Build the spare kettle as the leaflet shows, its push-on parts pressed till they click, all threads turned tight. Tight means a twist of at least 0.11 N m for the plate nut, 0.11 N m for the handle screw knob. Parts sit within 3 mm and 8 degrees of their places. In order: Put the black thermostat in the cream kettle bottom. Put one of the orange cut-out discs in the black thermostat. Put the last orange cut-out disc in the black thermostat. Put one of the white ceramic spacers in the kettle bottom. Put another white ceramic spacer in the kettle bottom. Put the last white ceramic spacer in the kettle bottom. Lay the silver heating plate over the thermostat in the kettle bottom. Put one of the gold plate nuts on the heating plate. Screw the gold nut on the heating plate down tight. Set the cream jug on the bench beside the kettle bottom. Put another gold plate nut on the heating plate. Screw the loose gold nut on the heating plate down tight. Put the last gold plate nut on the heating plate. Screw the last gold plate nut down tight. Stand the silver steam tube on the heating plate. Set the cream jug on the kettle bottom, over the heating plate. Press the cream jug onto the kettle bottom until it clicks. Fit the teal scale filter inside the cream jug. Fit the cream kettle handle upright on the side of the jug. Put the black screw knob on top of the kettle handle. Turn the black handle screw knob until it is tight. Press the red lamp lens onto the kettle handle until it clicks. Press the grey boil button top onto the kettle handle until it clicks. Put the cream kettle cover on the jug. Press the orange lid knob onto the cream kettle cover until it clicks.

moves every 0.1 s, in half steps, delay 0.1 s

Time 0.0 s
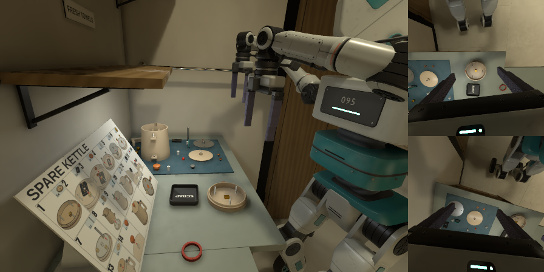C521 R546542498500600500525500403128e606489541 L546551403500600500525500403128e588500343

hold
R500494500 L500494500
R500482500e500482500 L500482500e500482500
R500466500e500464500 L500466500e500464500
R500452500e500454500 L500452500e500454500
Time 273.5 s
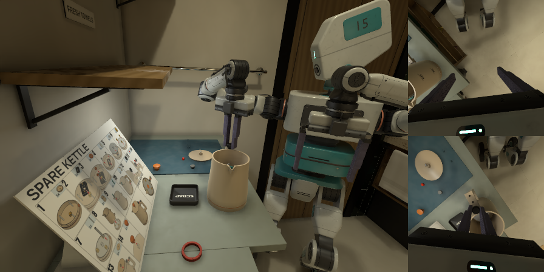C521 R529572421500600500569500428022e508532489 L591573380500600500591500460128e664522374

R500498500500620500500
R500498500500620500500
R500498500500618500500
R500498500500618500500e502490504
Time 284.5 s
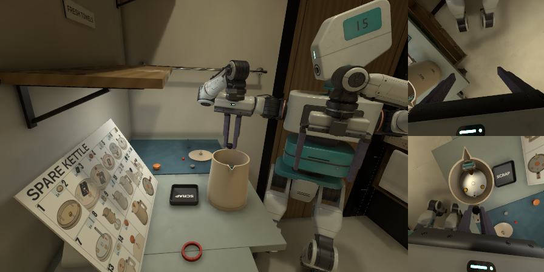C521 R529573422500600500412500548023e507537486 L591573380500600500591500460128e664522374

R500500500500612500500
R500500500500612500500
R500500500500612500500e500494506
R500500500500612500500
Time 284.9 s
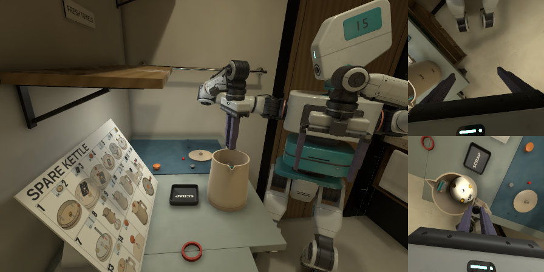C521 R529573422500600500478500598023e507536487 L591573380500600500591500460128e664522374

R500502500500612500500
R500502500500612500500e502490504
R500502500500612500500
R500502500500612500500
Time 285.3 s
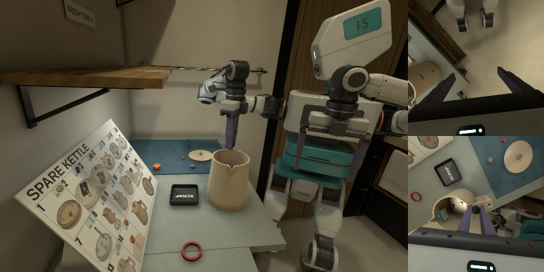C521 R529573421500600500558500581023e507534487 L591573380500600500591500460128e664522374

R500502500500612500500
R500502500500612500500
R500502500500610500500e502490506
R500502500500610500500
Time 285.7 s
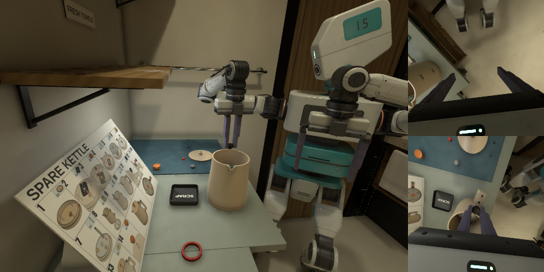C521 R529573421500600500599500511023e508533488 L591573380500600500591500460128e664522374

R500502500500612500500
R500502500500612500500
R500502500500612500500
R500502500500612500500e502490504
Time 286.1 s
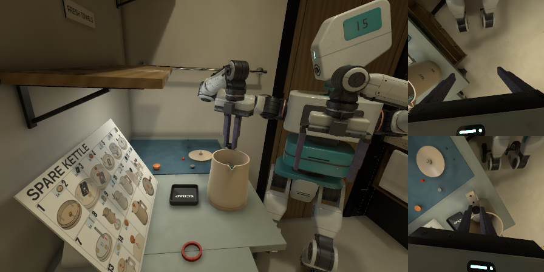C521 R529573421500600500575500433023e508532489 L591573380500600500591500460128e664522374

R500502500500612500500
R500502500500604500500
R500502500500566500500
hold
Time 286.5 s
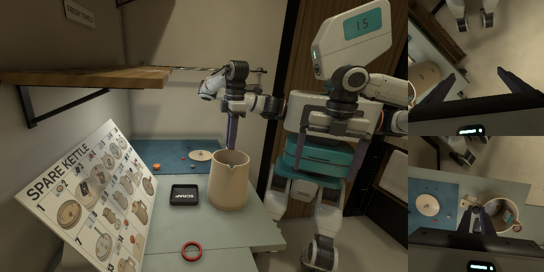C521 R529573422500600500502500400023e508531489 L591573380500600500591500460128e664522374

R500502500500504500500
hold
R500502500500500500510
hold
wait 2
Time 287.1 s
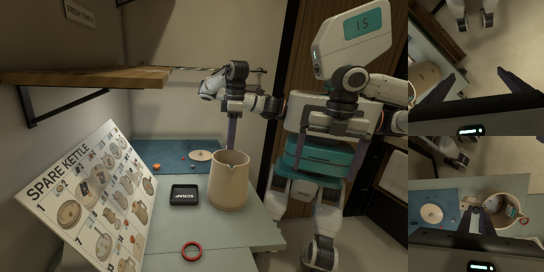C521 R529573422500600500492500400023e508531489 L591573380500600500591500460128e664522374

hold
hold
R500498500
R500486500
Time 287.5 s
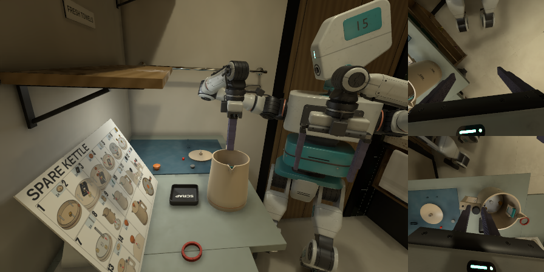C521 R529573422500600500492500400033e508531489 L591573380500600500591500460128e664522374

R498472500500498500492
R494460506500494500500
R485456517500488500500
R466478536500480500500
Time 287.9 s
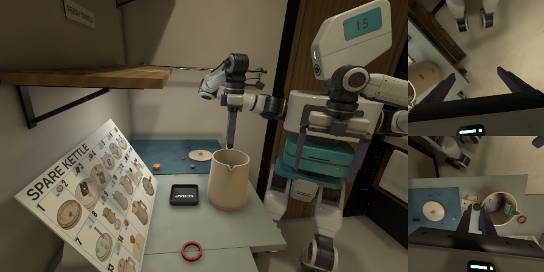C521 R528566423500600500495500400025e508529489 L591573380500600500591500460128e664522374

R451510554500476500500
R439532565500474500500e498540572
R435544569502470500500e504538578
R435554569502468502500
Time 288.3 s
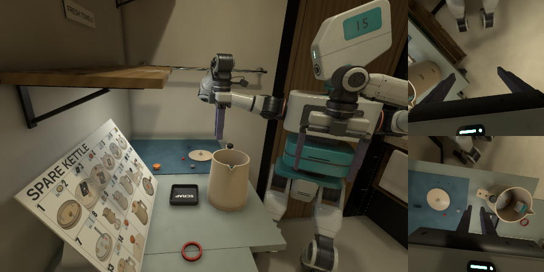C521 R517569435501600499514499401025e508534499 L591573380500600500591500460128e664522374

R437560567500468502500
R439564567500470500500
R441564565502470500500
R441562565502468502500
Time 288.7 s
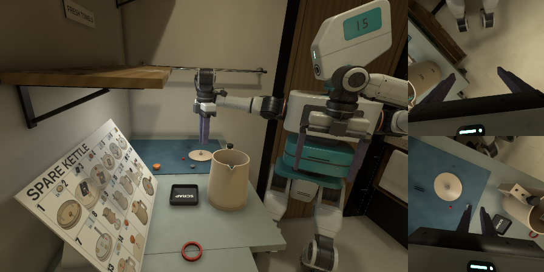C521 R503583449501600499536499407025e511545516 L591573380500600500591500460128e664522374

R439560565500468502500
R437560567500468502500
R439558567500468502500e526536539
R447558557500472502500e524530533
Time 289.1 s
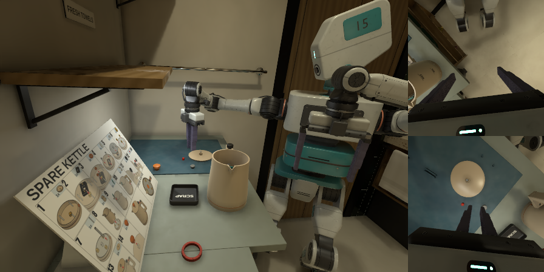C521 R490596464501600500557500418025e516554528 L591573380500600500591500460128e664522374

R458558542500476502500
R477550525502482500500
R492534508500490500500
R498516502500496502500
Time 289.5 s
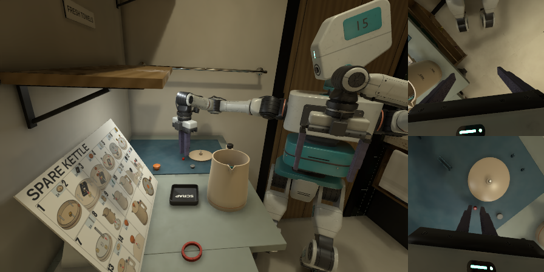C521 R482607472501600500570499428025e520558533 L591573380500600500591500460128e664522374

R500504500
hold
hold
hold
R500506500
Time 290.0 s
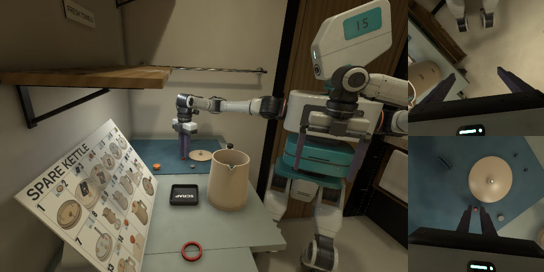C521 R482609472500600500570500429025e521558534 L591573380500600500591500460128e664522374

R500514500
R500522500
R500522500
R500516502
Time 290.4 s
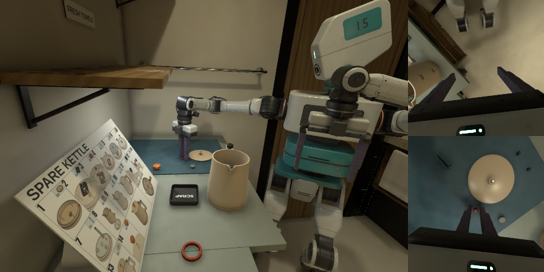C521 R482612472500600500570500429025e521558534 L591573380500600500591500460128e664522374

hold
R500502500
R500500498500500500475
hold
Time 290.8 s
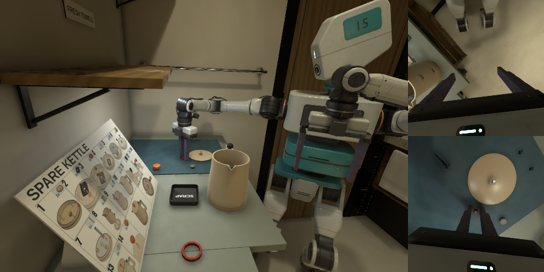C521 R482614472500600500570500429025e522559535 L591573380500600500591500460128e664522374

hold
hold
R500498500
R500488500
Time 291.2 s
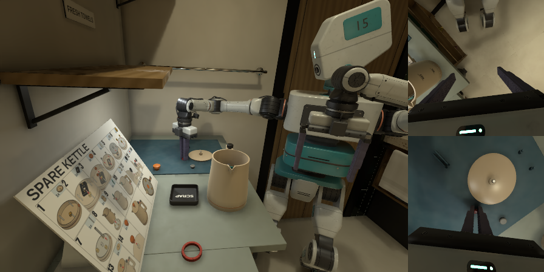C521 R482614472500600500570500429011e522558535 L591573380500600500591500460128e664522374

R502474500500498500500
R510454492500490500500
R523440479500482500500
R540438460500478500500e481490473
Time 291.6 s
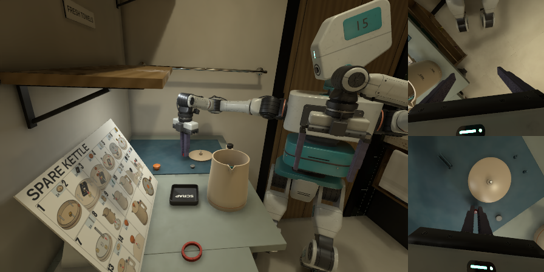C521 R484606471500600500574500433011e521558534 L591573380500600500591500460128e664522374

R555444445502476500500e476486467
R563446441502474498500
R565448441500474498500
R565448441498474498500
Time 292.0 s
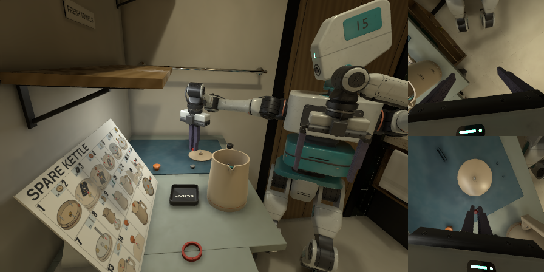C521 R496593459500600500585501448011e516554527 L591573380500600500591500460128e664522374

R565448439500474498500
R565448439500474498500
R565446439500476498500
R565446441498474498500
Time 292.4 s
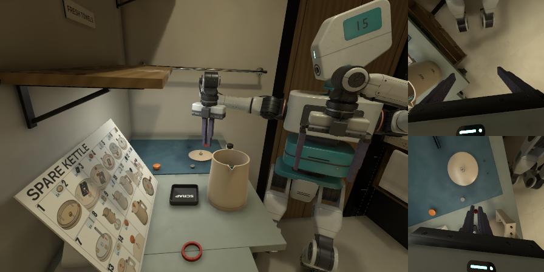C521 R510582446500600500594500465011e511546516 L591573380500600500591500460128e664522374

R563448441498474500500
R559452443500476500500e495446436
R555458447500478498500
R544476460500482498500
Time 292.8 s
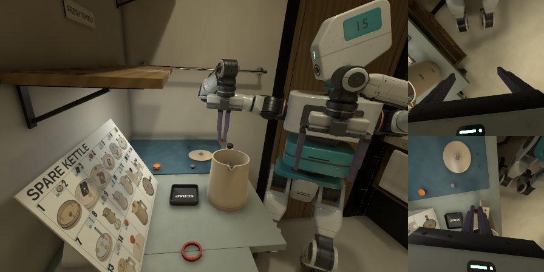C521 R524571433500600501599501483011e508535501 L591574380500600500591500460128e664522374

R531500472500488498500
R515518483498492500500
R504524494498494500500
R500516500
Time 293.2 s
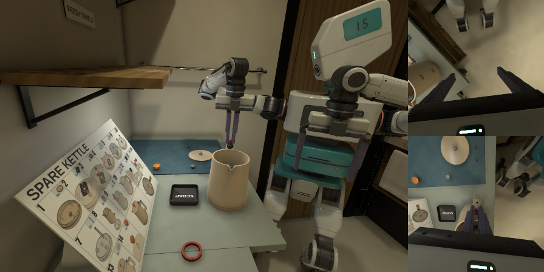C521 R529571428500600500600500492011e508531494 L591573380500600500591500460128e664522374

hold
hold
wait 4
R498504500
R498508500
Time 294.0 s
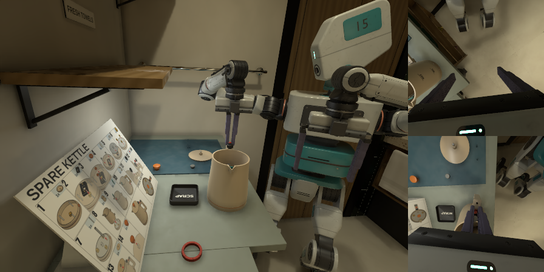C521 R529573428500600500600500493011e508532495 L591573380500600500591500460128e664522374

R498514498
R500516498
R500520494
R498526492
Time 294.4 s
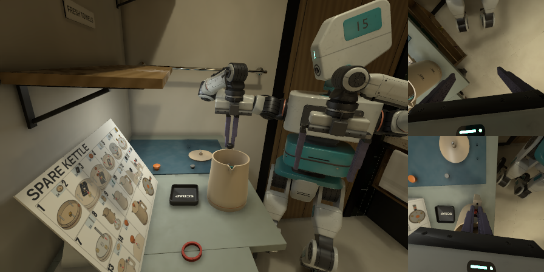C521 R529575428500600500600500493011e508533495 L591573380500600500591500460128e664522374

R498528490500502500500
R497530488
hold
R495530488
